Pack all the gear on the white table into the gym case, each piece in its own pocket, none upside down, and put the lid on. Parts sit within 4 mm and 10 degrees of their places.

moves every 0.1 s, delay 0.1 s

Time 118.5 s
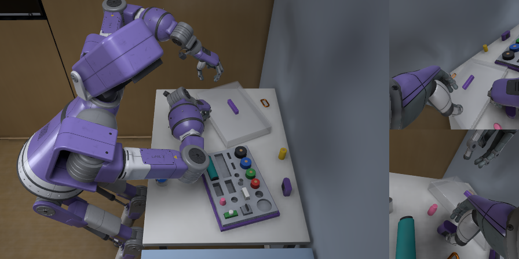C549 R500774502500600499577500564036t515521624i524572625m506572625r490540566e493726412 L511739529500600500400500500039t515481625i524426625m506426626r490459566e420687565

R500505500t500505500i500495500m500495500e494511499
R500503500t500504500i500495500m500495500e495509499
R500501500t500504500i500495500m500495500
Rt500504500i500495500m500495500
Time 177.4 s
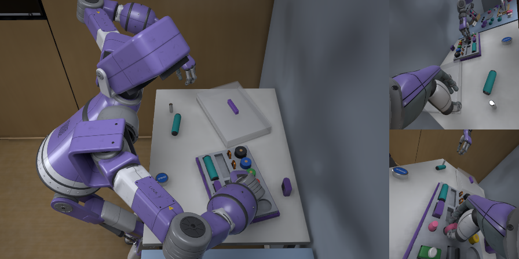C549 R531768411500600500499500600014t515529625i524557625m506559625r490543557e492690334 L485748535501600500427501569027t515474624i524432625m506431625r490460566e399677556

L483515489500518500500i500498500
L483517489500518500500
Rt501508498 L482519489500518500500
L483523489500517500500
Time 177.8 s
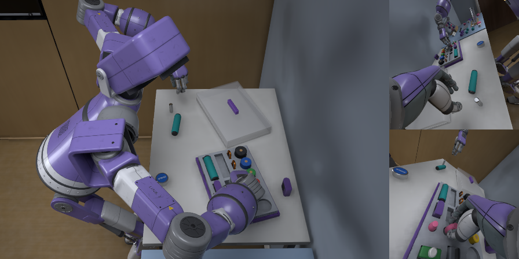C549 R531768411500600500499500600014t515529625i524557625m506559625r490543557e492690334 L477754530500600500449500586029t515475625i524431626m506431626r490459566e399680556

L485525490500515501500
L490523493500510501500
L495518497500505500500
L499510499
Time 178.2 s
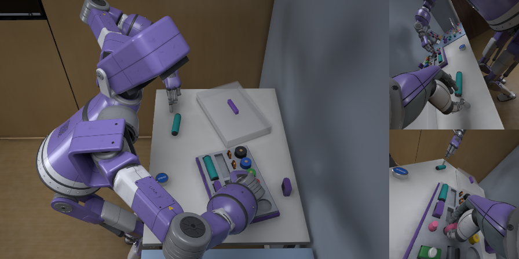C549 R531768411500600500499500600014t515530625i524557625m506559625r490543557e492690334 L471765526500600500468500595029t515475625i524431626m506431626r490459566e403681559

L500503500
hold
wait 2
R499501500 L500501500
R499503501499500500500 L500504500
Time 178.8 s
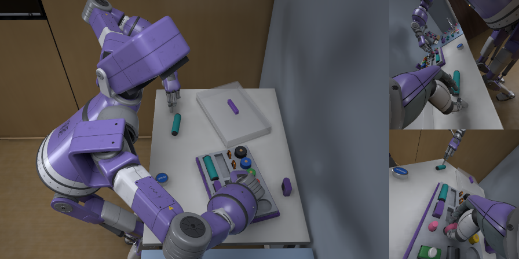C549 R531768411500600500499500600014t515530625i524557625m506559625r490543557e492690334 L470767526500600500470500595029t515475625i524431626m506431626r490459566e404682559

R500505501498500500500 L500505501
R500505501 L501505501
R500505500 L501505500
R500506500 L500505499
